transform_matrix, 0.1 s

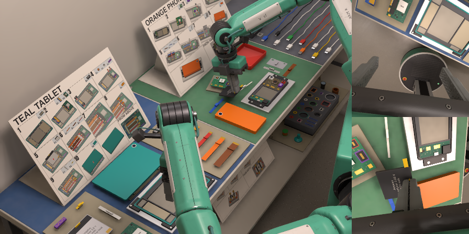R 523 -347 61, -26 8 -96, -93 24 27, 1. L 512 246 227, 0 0 -100, 0 -100 0, 110. Base. Camera 137 1173 1318, 28 -70 -66, -94 -34 -4
right matrix: -0.257 -0.932 -0.257 0.523 -0.966 0.245 0.077 -0.347 -0.009 0.268 -0.963 0.061; gripper: 0.001
left matrix: 1.000 0.000 0.000 0.512 0.000 -1.000 0.002 0.246 0.000 -0.002 -1.000 0.227; gripper: 0.110
base: 0.000 0.000 0.000

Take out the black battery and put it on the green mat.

right matrix: -0.256 -0.956 -0.143 0.565 -0.967 0.252 0.046 -0.327 -0.008 0.150 -0.989 0.061; gripper: 0.000
left matrix: 1.000 0.000 0.001 0.511 0.000 -1.000 0.001 0.246 0.001 -0.001 -1.000 0.227
